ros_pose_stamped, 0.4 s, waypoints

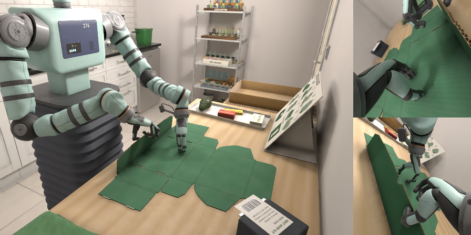R 401 -52 71, 11 6 -99, 84 52 13, 27, tips 12 12 90, 13 68 92, 5 36 63. L 489 51 16, -3 4 -100, -59 81 5, 41, tips 13 -13 104, 18 -65 105, 3 -66 105. Base. Camera 855 -722 528, -40 82 -41, 89 45 2
right_pose: {position: {x: 0.4015, y: -0.0523, z: 0.0710}, orientation: {x: 0.486, y: 0.872, z: 0.054, w: 0.033}}
right_gripper: {position: 0.0273}
right_thumb: {thumb_x: 0.0123, thumb_y: 0.0122, thumb_z: 0.0901}
right_index: {index_x: 0.0132, index_y: 0.0677, index_z: 0.0917}
right_middle: {middle_x: 0.0050, middle_y: 0.0365, middle_z: 0.0627}
left_pose: {position: {x: 0.4886, y: 0.0509, z: 0.0161}, orientation: {x: 0.310, y: -0.950, z: -0.025, w: 0.009}}
left_gripper: {position: 0.0407}
left_thumb: {thumb_x: 0.0129, thumb_y: -0.0125, thumb_z: 0.1044}
left_index: {index_x: 0.0178, index_y: -0.0653, index_z: 0.1050}
left_middle: {middle_x: 0.0032, middle_y: -0.0664, middle_z: 0.1049}
base: {forward: 0.0000, left: 0.0000, turn_left: 0.000}

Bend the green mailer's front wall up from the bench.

right_pose: {position: {x: 0.4013, y: -0.0795, z: 0.0985}, orientation: {x: 0.437, y: 0.898, z: 0.052, w: 0.029}}
right_gripper: {position: 0.0283}
right_thumb: {thumb_x: 0.0122, thumb_y: 0.0116, thumb_z: 0.0900}
right_index: {index_x: 0.0135, index_y: 0.0677, index_z: 0.0910}
right_middle: {middle_x: 0.0050, middle_y: 0.0365, middle_z: 0.0628}
left_pose: {position: {x: 0.4872, y: 0.0521, z: 0.0097}, orientation: {x: 0.310, y: -0.950, z: -0.033, w: 0.012}}
left_gripper: {position: 0.0427}
left_thumb: {thumb_x: 0.0129, thumb_y: -0.0124, thumb_z: 0.1045}
left_index: {index_x: 0.0187, index_y: -0.0696, index_z: 0.1056}
left_middle: {middle_x: 0.0032, middle_y: -0.0643, middle_z: 0.1059}
